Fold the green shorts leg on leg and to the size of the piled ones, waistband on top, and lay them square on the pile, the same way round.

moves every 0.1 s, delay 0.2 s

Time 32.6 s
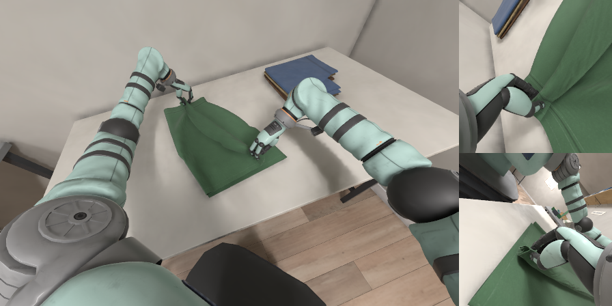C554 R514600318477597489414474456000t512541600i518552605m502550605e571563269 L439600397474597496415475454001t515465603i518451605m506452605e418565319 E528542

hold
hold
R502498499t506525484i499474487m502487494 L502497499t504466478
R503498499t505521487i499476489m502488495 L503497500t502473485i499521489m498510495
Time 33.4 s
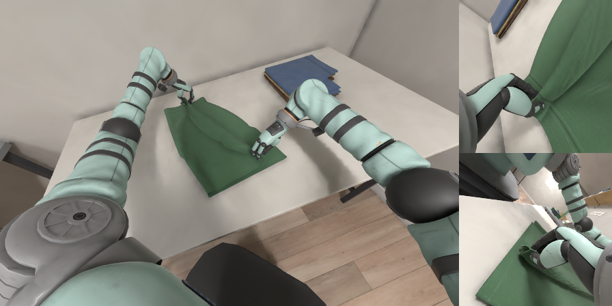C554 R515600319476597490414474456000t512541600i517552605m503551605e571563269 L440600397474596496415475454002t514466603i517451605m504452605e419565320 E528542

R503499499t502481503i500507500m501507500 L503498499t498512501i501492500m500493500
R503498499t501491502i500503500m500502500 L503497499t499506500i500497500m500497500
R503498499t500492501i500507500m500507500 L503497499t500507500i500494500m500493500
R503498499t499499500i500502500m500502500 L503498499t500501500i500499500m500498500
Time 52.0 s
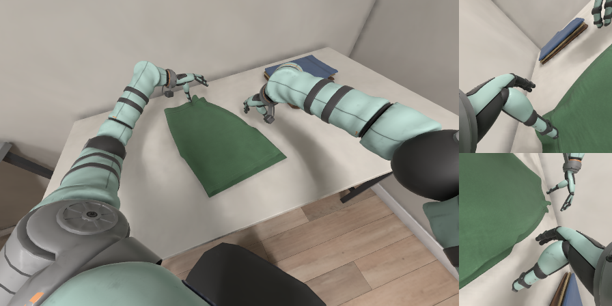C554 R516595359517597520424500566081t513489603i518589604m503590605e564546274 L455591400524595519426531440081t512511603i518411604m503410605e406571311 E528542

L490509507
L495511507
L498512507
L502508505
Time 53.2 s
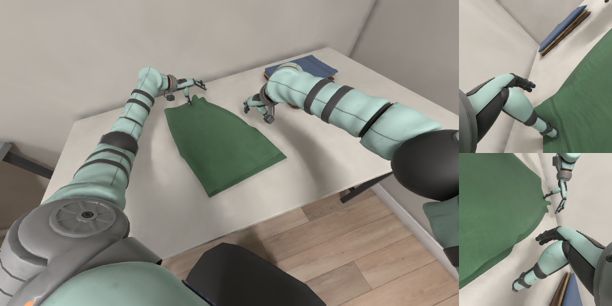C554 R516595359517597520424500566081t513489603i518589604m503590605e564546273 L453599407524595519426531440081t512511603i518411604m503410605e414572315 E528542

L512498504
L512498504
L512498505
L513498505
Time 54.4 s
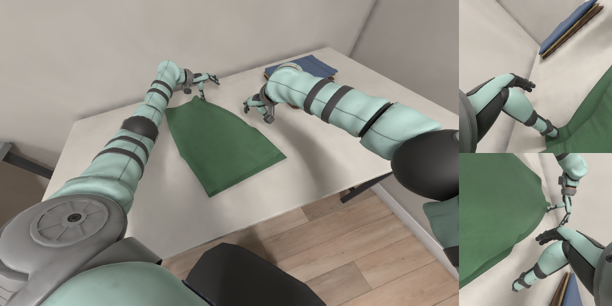C554 R516595359517597520424500566081t513489603i518589604m503590605e564546273 L468600416524595519426531440081t513511603i518411604m503410605e430567322 E528542

L509494500
L509491499
L508488498
L506486498
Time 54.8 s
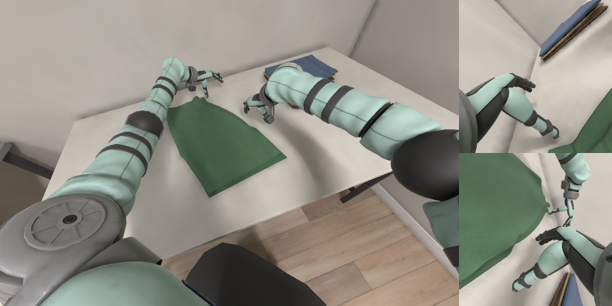C554 R516595359517597520424500566081t513489603i518589604m503590605e564546273 L472598417524595519426531440081t513511603i518411604m503410605e435565324 E528542

L505484497
L505483496
L504485496
L503490496
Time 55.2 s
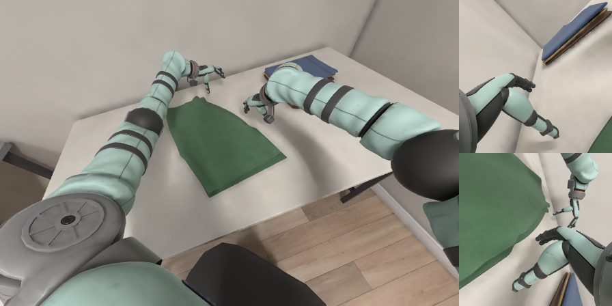C554 R516595359517597520424500566081t513489603i518589604m503590605e564546273 L475593418524595519426531440081t513511603i518411604m503410605e435563325 E528542

hold
hold
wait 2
L500497497
L500497496
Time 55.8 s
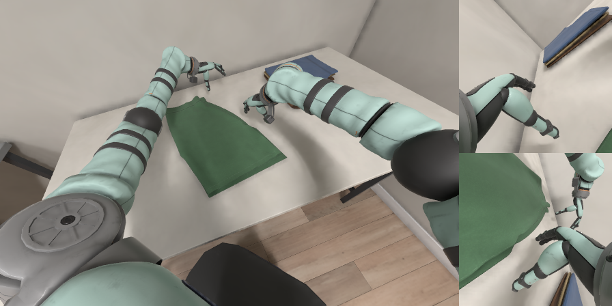C554 R516595359517597520424500566081t513489603i518589604m503590605e564546273 L476590417524595519426531440081t513511603i518411604m503410605e435562325 E528542

hold
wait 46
R501498498
R503498498 B500500502
R505498498500501500500 B499499504
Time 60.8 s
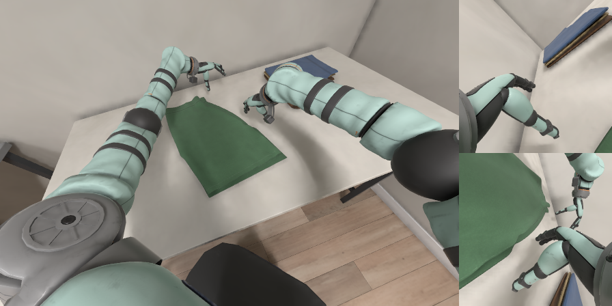C554 R516595359517597520424500566081t513489603i518589604m503590605e564546273 L476590417524595519426531440081t513511603i518411604m503410605e434563325 E528542

R507498497 B499499506
R509498497500502500500 B499499508
R511498498500502500500 B499499510
R513498498500502500500 B498498511
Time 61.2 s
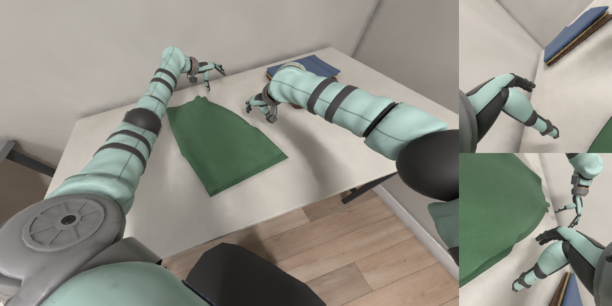C554 R518595359517597519425500566081t513489603i518589604m503590605e565546273 L476590417524595519426531440081t513511603i518411604m503410605e434563325 E528542

R514498497500503500500 B498498513
R516498496500503500500 B497498515
R518498497500503500500e510498498 B497498516
R518498497500504500500e510498497 B497498517
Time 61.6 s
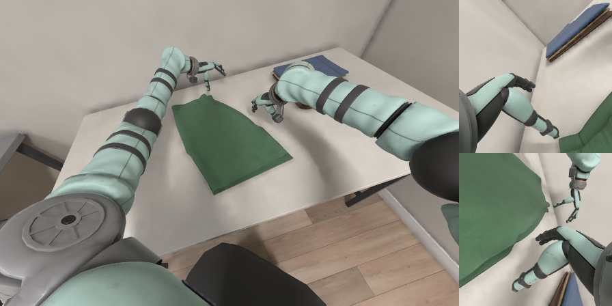C554 R524595359518597519428500569081t513489603i518589604m503590605e570546272 L476590417524595519426531440081t513511603i518411604m503410605e435563325 E528542

R520498497500504500500e510500497 B497497519
R522498496500504500500 B497497520
R523499495501504500500 B497497521
R523499495500504500500 B497497522
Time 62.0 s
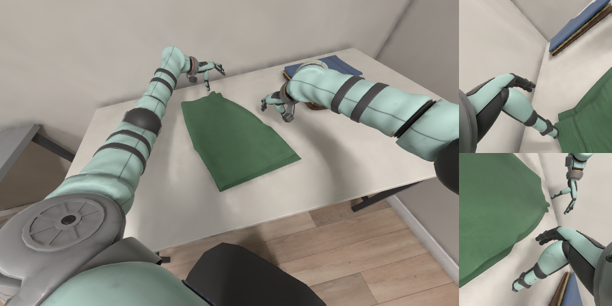C554 R532595358519597517432500573081t513489603i518589604m503590605e576544270 L476590417524595519426531440081t513511603i518411604m503410605e435563325 E528542

R524498495500505500500 B496497523
R525498494500505500500 B496497523
R524498493500505500500 B496497523
R525498493500505500500 B497497524
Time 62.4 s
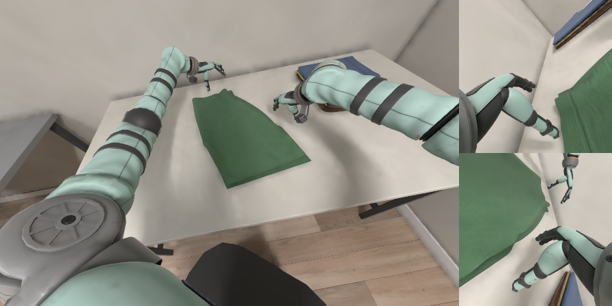C554 R543595357520597517437500578081t513489603i518589604m503590605e583544267 L476590417524595519426531440081t513511603i518411604m503410605e435563325 E528542

R525499493500505500500 B497497524
R524499493500505500500 B496497524
R524498492500504500500e512497493 B496496523
R524497491500504500500 B496496523
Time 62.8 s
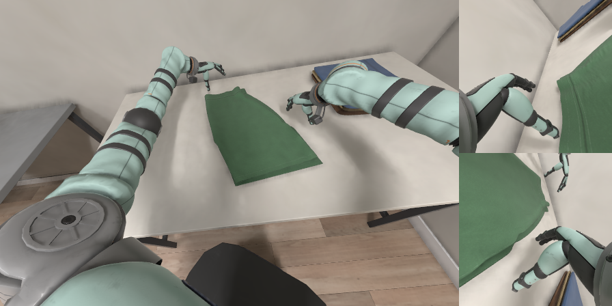C554 R554595354521597515443500582081t513489603i518589604m503590605e590544263 L476590417524595519426531440081t513511603i518411604m503410605e435563325 E528542

R524497491500505500500 B496497523
R523499492500505500500 B497497522
R520499492500504500500 B497497521
R520499492500504500500 B497498520
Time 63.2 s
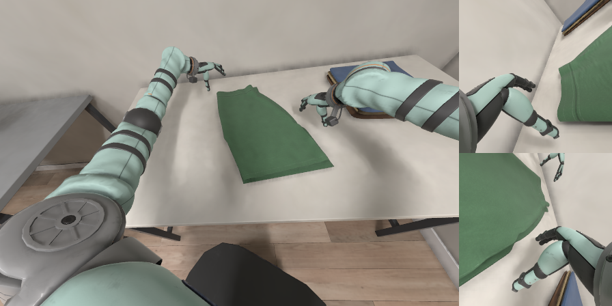C554 R564595352522597514449500586081t513489603i518589604m503590605e596542259 L476590417524595519426531440081t513511603i518411604m503410605e435563326 E528542

R519498491500504500500 B497498519
R517498491500504500500 B497497517
R515498492500503500500 B497497516
R515498492500503500500 B498498515
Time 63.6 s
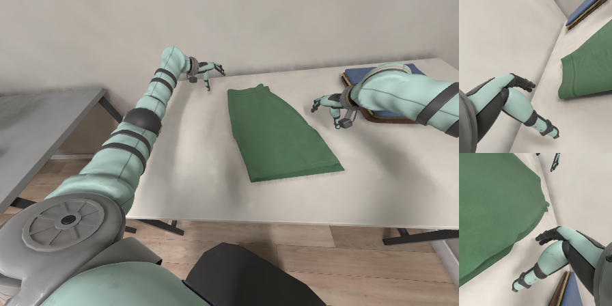C554 R572595348523597512455500589081t513489603i518589604m503590605e602542255 L476590417524595519426531440081t513511603i518411604m503410605e435563325 E528542

R513499493 B498499513
R511499495500502500500 B498499511
R509499495500502500500 B498499509
R507498494500502500500 B499499508
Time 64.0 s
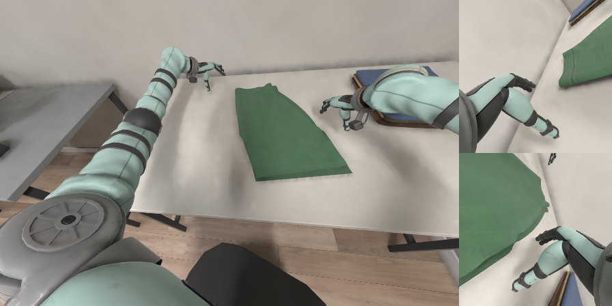C554 R578595346523597511458500591081t513489603i518589604m503590605e605541252 L475590417524595519426531440081t513511603i518411604m503410605e434563325 E528542

R506498495 B499499506
R504499497500501500500 B499499504
R502499498
hold
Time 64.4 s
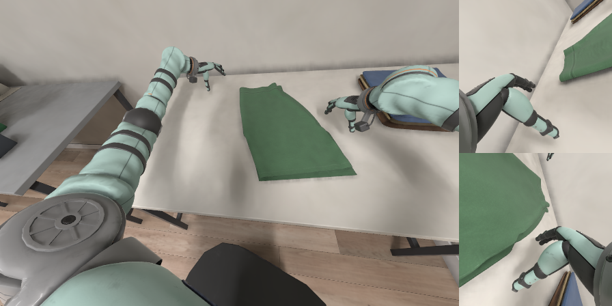C554 R581595344524597511460500592081t513489603i518589604m503590605e607541250 L475590417524595519426531440081t513511603i518411604m503410605e434563325 E528542

hold
hold
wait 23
R498494499500502501500t500501501m501499500 L506493489498496502500t500499500i500501500m500501500
R495490501499503503500i500499501m501498500 L513488480496493503500
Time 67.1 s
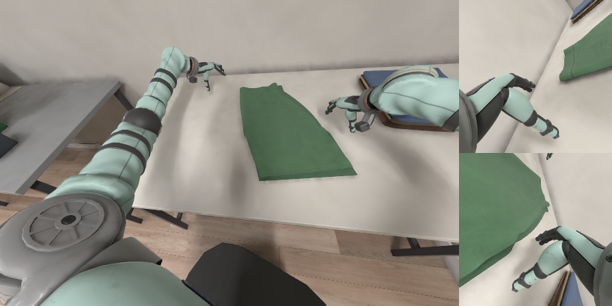C554 R582595344524597511461500592081t513489603i518589604m503590605e607541250 L475590417524595519426531440081t513511603i518411604m503410605e434563325 E528542

R492487502499504503500 L517486475495491504500
R492486502499505503500t500502501i500498501m500498500 L519486472494489504500t499499501i500501501m500502500
R492485503499505504500 L521486469494488504500
R491486503499505505500t500502501i500498501 L522486467493488505500t500498501m500502500
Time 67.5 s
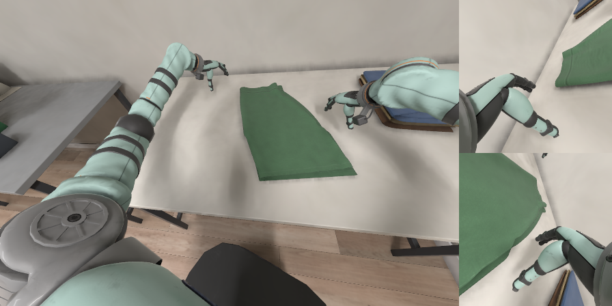C554 R579591345521597508465500594081t513490603i518588604m504588605e606540252 L481586409517597516432523430081t513510603i518412604m503411605e427565322 E528542

R490486503499506505500t500505501i500496501m500499500 L523486465492487505500
R489486504499506505500t500501500i500499500m500498500 L524487463492486505500t500498501i500501501m500501500
R489488504499506505500t500508502i500495501m500496500 L524490461492485505500m500501500
R489489504499507504500t500499500i500501500m500498500 L524493460492485505500i500502500m500502500
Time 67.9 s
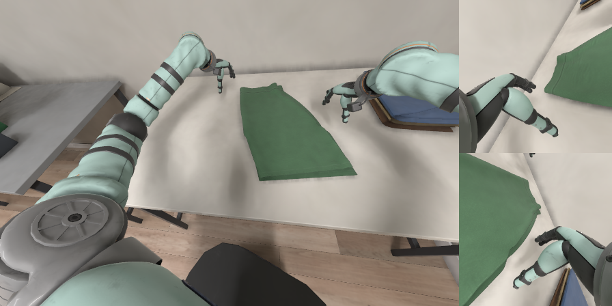C554 R575585347514599505474499596080t513494605i517585606m504587605e603537254 L490581394507599509446511416081t513508604i518413605m504413605e424563322 E528542

R489491503499507504500 L524495459494484503500t500493502i500504501m500502500
R489491503500507504500t500498499i500501500 L524497458497483501500t500499500i500499500
R489492503500506504500t500504501i500496501m500498500 L522498459499484500500t500494501i500499500m500502500
R489493503500506504500t500501500i501500500m500499500 L521498460499485500500t500486502i500505501m500505500
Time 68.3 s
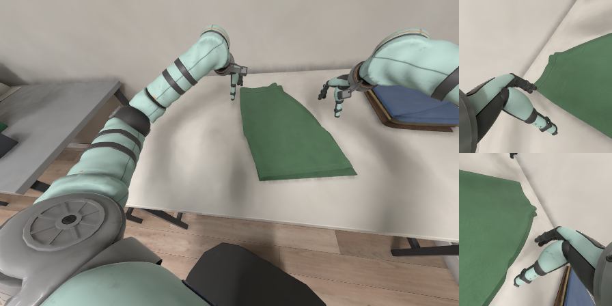C554 R570582350508600502484500599078t513495605i517585606m504585605e599534257 L500579377500600501468501405075t513505605i517419607m504415605e427560324 E528542

R490494503500506503500t500505501i500499500m500498500 L520498463499485500500t500501499i500499499m500501500
R491495503500505503500t500514501i500494501m500495500 L518498465499486500500t500494500i500502500m500503500
R492496502499505503500t500499500i500499500m500499500 L516498468499488500500t500507498i500494498m500499500
R493497501499504502500t500509501i500494501m500496500 L513498472499490500500t500505499i500498499
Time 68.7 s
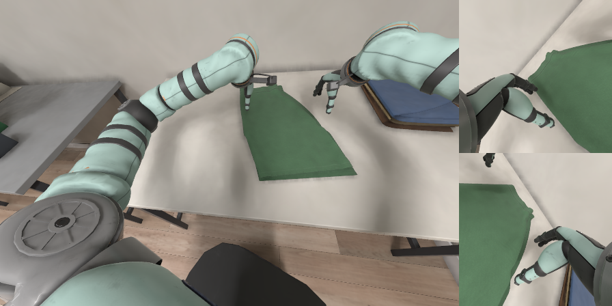C554 R565579352503600501493499600073t513498605i518583606m504583605e596533260 L509579361500600501490501400066t513498606i517420607m504418605e434557326 E528542

R495498500500502501500t500492498i500503499m500502500 L507498483499494500500
hold
hold
hold
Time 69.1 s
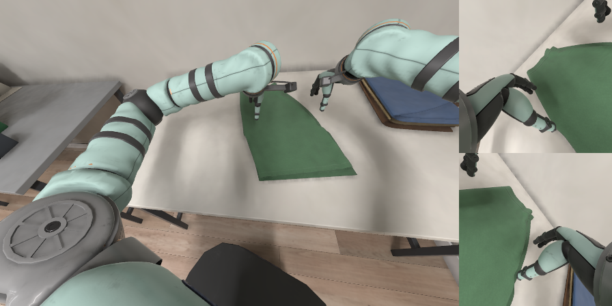C554 R562579353500600500498500600065t513502606i518580606m504581605e593532261 L513579351500600501502501400073t513503605i518417605m504418605e440552328 E528542

hold
Rt500499500
hold
L500499499
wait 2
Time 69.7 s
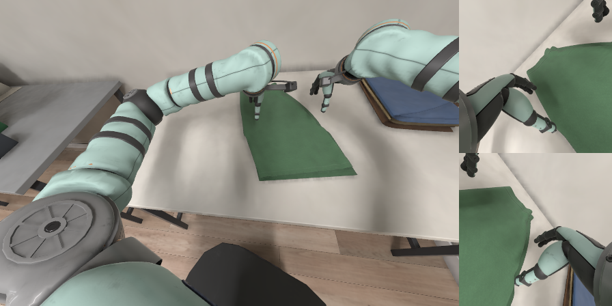C554 R562579353500600500497500600074t513496604i518583606m504582605e593532261 L513579352500600500502500400074t513504605i518417605m504418605e440552328 E528542

hold
R500502499 L501501499e501499502
R500511499e503525505 L501510500e499492505
R501521500499500500500e507542507 L501520500499499500500e498492508
R502527500e508547508 L501524500e499498510
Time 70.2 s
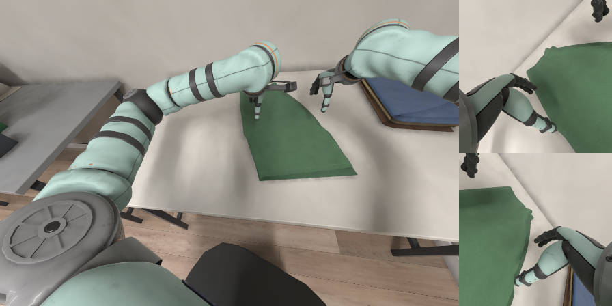C554 R562579353500600500497500600074t513496604i518583606m504582605e593532261 L513579352500600500502500400074t513504605i518417605m504417605e440551328 E528542

R501526500e509546508 L500524500e499502509
R500519499e509541507 L499519499e500502508
R499511497501500500500e509535507 L499512497e501502507
R498501496e506525506 L499502496501500500500e501497505
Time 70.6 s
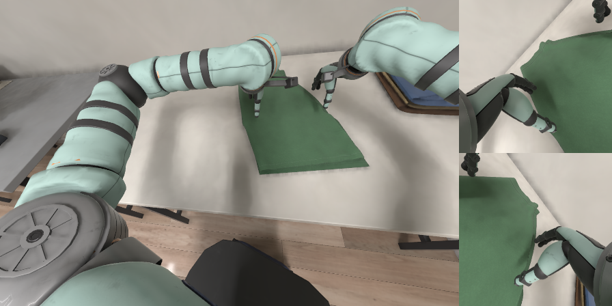C557 R559579348500600499497501600074t513496604i518583606m504582605e594540259 L509579346499600499503499400074t513504605i518417605m504417605e435538325 E528542

R499495497501500500500e501512504 L500495497e501494501
Re498504501 L500494498e501496500
R499497497
hold
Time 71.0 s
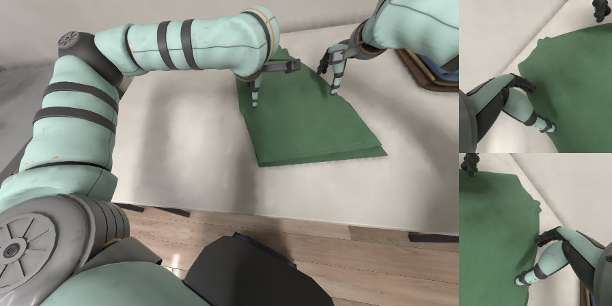C559 R555572343500600500496500600074t513496604i518583606m504582605e595540256 L506572341500600500504500400074t513504605i518417605m504417605e431526321 E528542

hold
E491507
E468527
E440552
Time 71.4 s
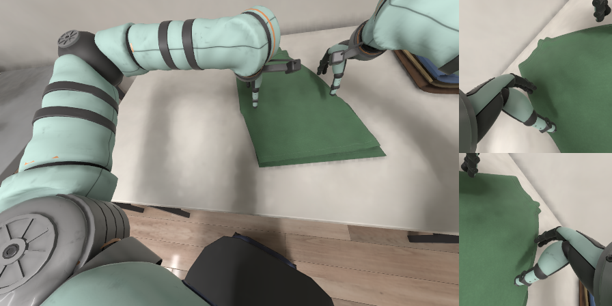C559 R555572343500600500496500600074t513496604i518583606m504582605e595540257 L506572341500600500504500400074t513504605i518417605m504417605e432526322 E528542

E420570
E421569
E443549
hold
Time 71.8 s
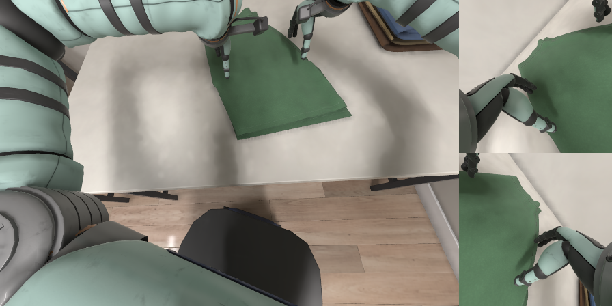C571 R532569355500600500477500597074t513496604i518583606m504582605e588537279 L484569344500600500524500403074t513504605i518417605m504417605e415523311 E516552

hold
hold
hold
hold
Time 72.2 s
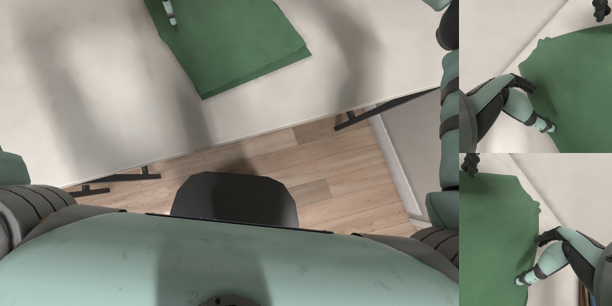C582 R508567363500600500459500591074t513496604i518583606m504582605e577536298 L463568343500600500541500409074t513504605i518417605m504417605e402521297 E505562

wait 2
E501486
E502459
E502426
E503400
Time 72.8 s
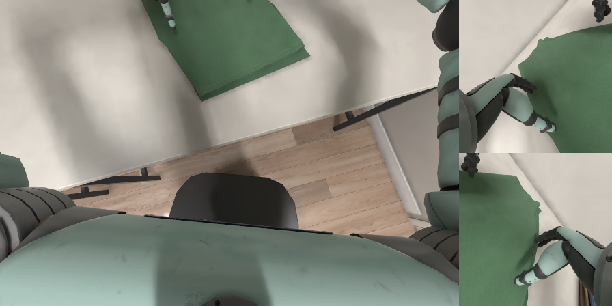C580 R508568362500600500459500591074t513496604i518583606m504582605e577536297 L463568342500600500541500409074t513504605i518417605m504417605e402522297 E505560

E503391
E503401
E502430
hold
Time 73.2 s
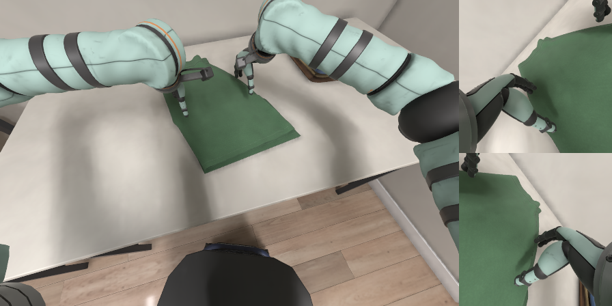C557 R510573353500600500460500592074t513496604i518583606m504582605e578541287 L465573334500600500540500408074t513504605i518417605m504417605e402527289 E506537

hold
hold
hold
hold
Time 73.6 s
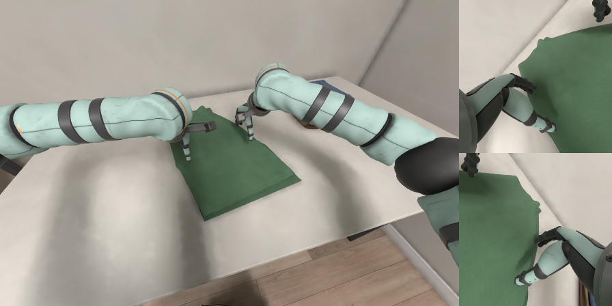C547 R511576350500600500461500592074t513496604i518583606m504582605e578544283 L465576331500600500539500408074t513504605i518417605m504417605e403530287 E506526

hold
R500499499
R500502499 L500502499
R500506498 L500505499
R500508498 L500508498
R499509499 L501509498
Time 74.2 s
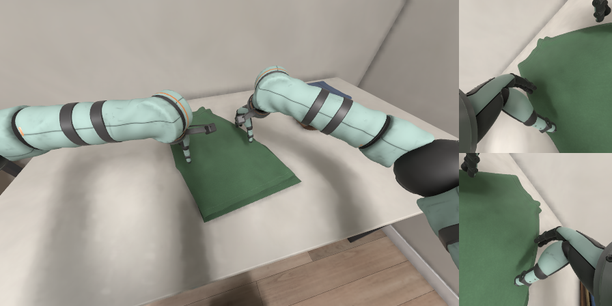C546 R511577350500600500461500592074t513496604i518583606m504582605e578545283 L465578331500600500539500408074t513504605i518417605m504417605e403530287 E506526

R499509498 L501509499501501499500
R499509498 L500509499
R499508498 L500508499500500500500
R500507498 L500506499
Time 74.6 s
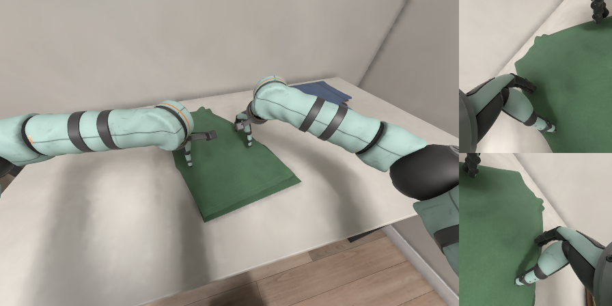C546 R510582350500600500461500592074t513496604i518583606m504582605e578547283 L465582331501600500538500408074t513504605i518417605m504417605e402533287 E506526

L500503498
R500500499
L501498499
hold
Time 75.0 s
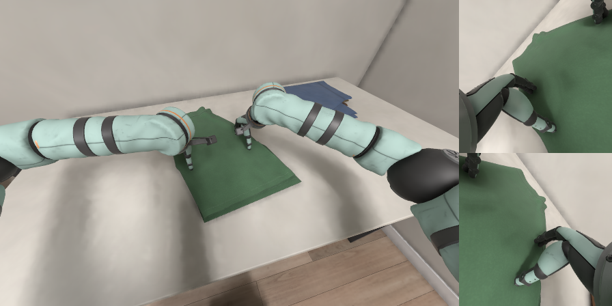C546 R510585349500600500461500592074t513496604i518583606m504582605e578549283 L465585330500600500539500408074t513504605i518417605m504417605e402535287 E506526

hold
hold
hold
R500498499
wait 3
R501499499 L500499499
R501500499 L500500499
R501502499
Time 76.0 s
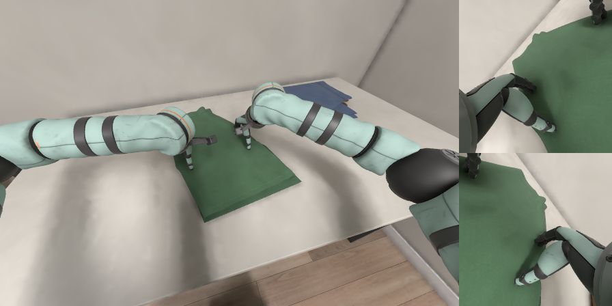C546 R510585350500600500461500592074t513496604i518583606m504582605e578549283 L465585331500600500539500408074t513504605i518417605m504417605e402535287 E506526

R500502499 L501500499
R500502498 L501500499
R500502498 L500500498
R501501499 L500500498
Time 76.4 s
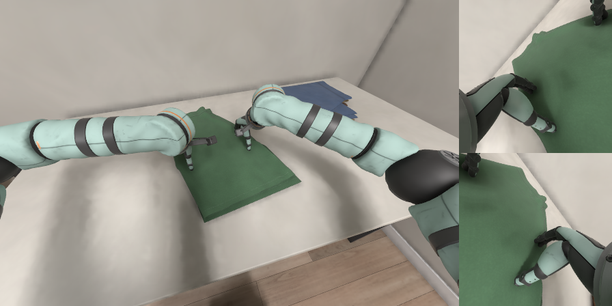C546 R510586350500600500461500592074t513496604i518583606m504582605e578550283 L465585331500600500539500408074t513504605i518417605m504417605e402535287 E506526

R501501499500500499500 L500500499
R500501499
R500501499 L501500499
Ri500499499 L501501499
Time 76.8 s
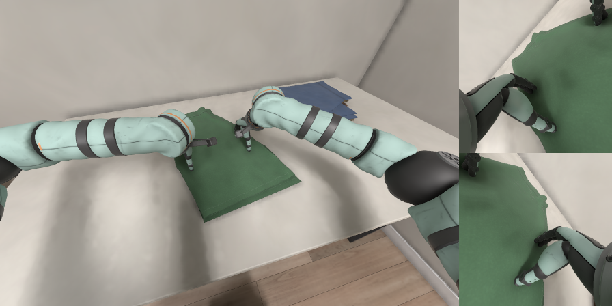C546 R510587350500600500461500592075t513496604i518583606m504583605e578551283 L465586331500600500539500408074t513504605i518417605m504417605e402536287 E506526

R501502499
hold
L500500499
L500501499
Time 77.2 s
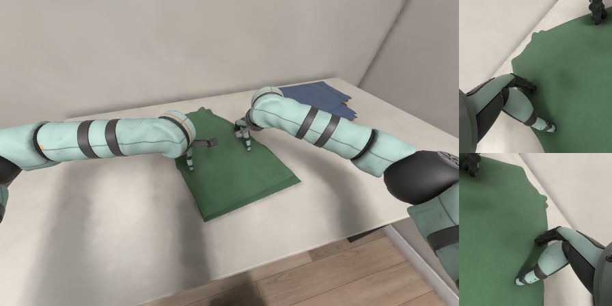C546 R510587350500600500461500592074t513496604i518583605m504583605e578551283 L465587331500600500539500408074t513504605i517417605m504417605e402536288 E506526

Ri501499501
hold
hold
Lt499501500m499501500
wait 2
Rt500506501i500496501m500497501 Lt500494501i500504501m500503501
R500501499t500519501i499488501m500493500 Lt501477501i500516502m500509501
Rt501531499i499480501m500489500 Lt502460497i500527501m500515500
Rt502533498i499478500m500488500 Lt503455492i499530498m500517499
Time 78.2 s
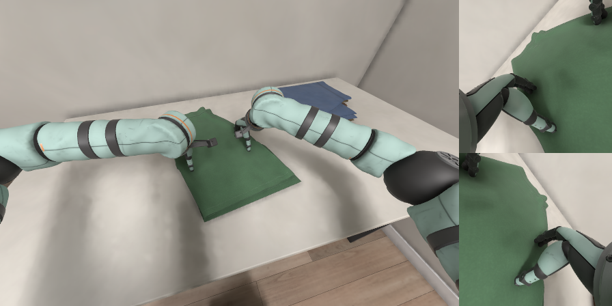C546 R510587350500600500461500592074t513496605i518582605m504583605e577551283 L465587331500600500539500408074t513503605i517417605m503417605e402536288 E506526

Rt502533493i500477497m500487499 Lt503463489i499525495m500514498
R501502500t502524492i500479495m500484498 L500501500t503470484i499530489m500525495
Rt501512494i500487496m500489498 Lt501484490i500521492m500518497
Rt499491502i500501500m500501501 Lt499505501i502505498m500502500
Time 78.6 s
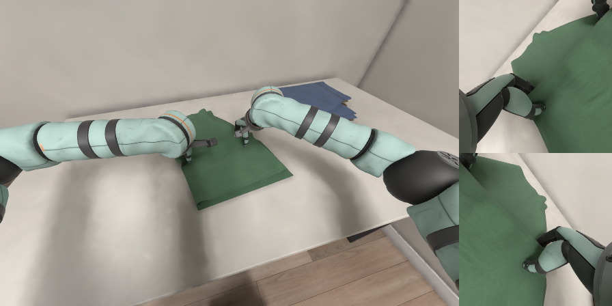C546 R509587350500600500461500592028t514526604i517563606m504570605e577551284 L465587331500600501539500408013t515464601i517442606m503434604e402536288 E506526

Rt498473505i500515502m500513502 Lt498527505i503485501m500484502
Rt498469504i500520502m500516502 Lt498535505i502478501m500479502
Rt499470501i500521500m500515501 Lt498536502i501476500m500479501
Rt499477499i500516499m500510500 Lt499529499i501481499m501484500
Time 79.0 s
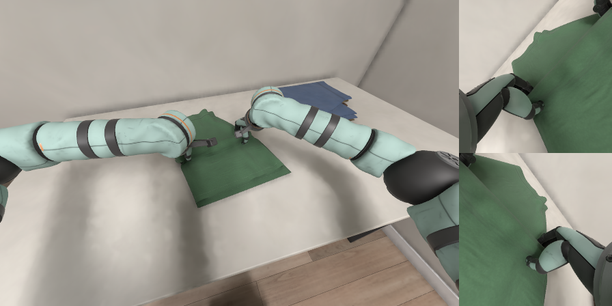C546 R510587350500600500461500592022t514527603i517559605m504564604e578551283 L465587331500600500539500408012t515468601i517444604m503441604e402536287 E506526

Rt500483497i500511498m500507499 Lt499520497i501487498m501489499
Rt500490498
Rt500504500i500496500m500497500 Lt500496500i500505500m500503500
R501501499t500509501i500493501m500495501 L501501499t500491502i500509502m499506501
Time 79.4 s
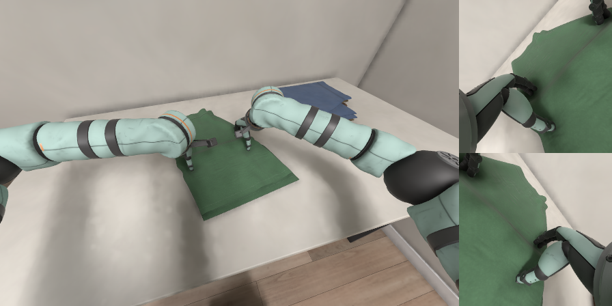C546 R510587350500600500461500592070t513497604i517580605m504579605e577551283 L465587331500600500539500408072t513505604i518419605m504421605e402536288 E506526

Lt500489502i499509501
R501502499t500503501i500497501m500499501 L500500499t500492501m500505501
Rt501519500i500487500m500494500
Rt502535496i500476498m500488499 Lt500498500m500501500
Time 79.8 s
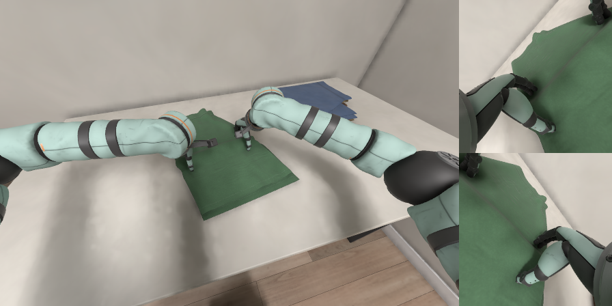C546 R510587350500600500461500592064t513500604i517577605m504576605e578551283 L465587331500600501539501408067t512502604i518423605m503422605e402536288 E506526

Rt504547488i500468494m500483497 Lt501482500i500512500m500507500
R501502500i499473493m500484497 L501502500t502466496i500523498m500513499
Rt502519492i499486496m500491499 Lt504455488i500530494m500518497
Rt499494502i500501500m500502501 L500501499t504462487i500527493m500517497
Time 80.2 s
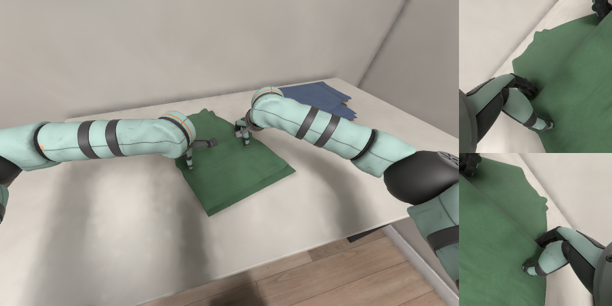C546 R510587350500600500461500592024t514526603i518559604m504566604e578551283 L465587331500600501539500408059t512497605i517427605m504424605e402536288 E506526

Rt498476505i501513502m500510502 Lt502480492m500515498
Rt498471505i501517502m500513502 Lt500495499i499511498m500508500
Rt499471504i501519502m500513502 Lt499502501i499507499m500504501
Rt499476501i500516501m500510502 Lt499505502i499505500m500502501
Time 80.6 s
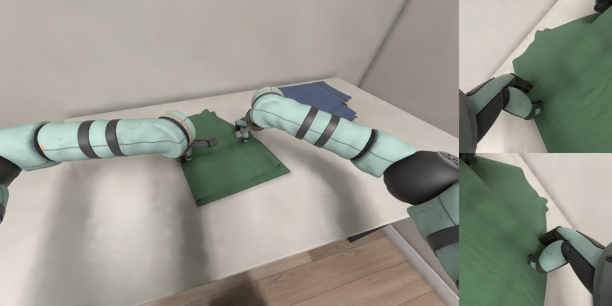C546 R510587350500600500461500592015t514531601i517556603m504561603e578551283 L465587331500600500539500408006t515464599i518446603m504443602e402536287 E506526

Rt499482499i500512500m499507501 Lt499505502i500504500m500502501
Lt499505502i500502501
Rt500499500i500502500m500501500
Rt501525499i500486499m500493499 L500502499t499503501
